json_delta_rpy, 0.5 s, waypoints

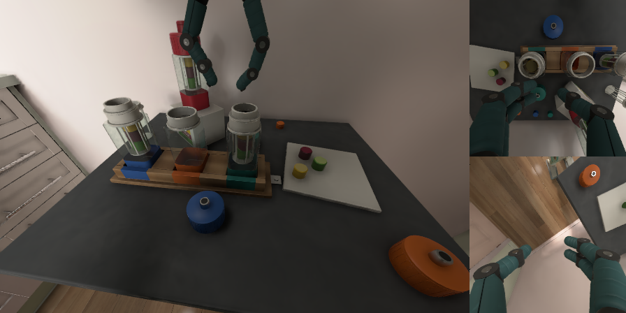R 416 -373 229, 2 3 -100, 35 94 4, 51, tips 0 -35 145, 12 34 147, -12 34 146. L 428 130 184, -1 0 -100, -17 99 0, 32, tips 0 24 144, 12 -25 146, -12 -25 146. Base. Head 20 40. Camera 188 29 244, 72 26 -64, 34 -94 0

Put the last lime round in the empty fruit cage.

{"right": {"position": {"x": -0.4, "y": 0.1, "z": 0.6}, "rotation": {"roll": 0.0, "pitch": -0.1, "yaw": 0.0}, "thumb": {"thumb_x": 0.0, "thumb_y": -0.3, "thumb_z": 0.0}, "index": {"index_x": 0.0, "index_y": 0.7, "index_z": 0.0}, "middle": {"middle_x": 0.0, "middle_y": 0.3, "middle_z": 0.1}}, "left": {"position": {"x": 48.2, "y": -162.0, "z": -81.4}, "rotation": {"roll": -0.3, "pitch": -0.5, "yaw": 0.9}, "thumb": {"thumb_x": 0.0, "thumb_y": 1.6, "thumb_z": 1.0}, "index": {"index_x": 0.0, "index_y": 0.9, "index_z": 0.5}, "middle": {"middle_x": 0.0, "middle_y": 1.0, "middle_z": 0.1}}}
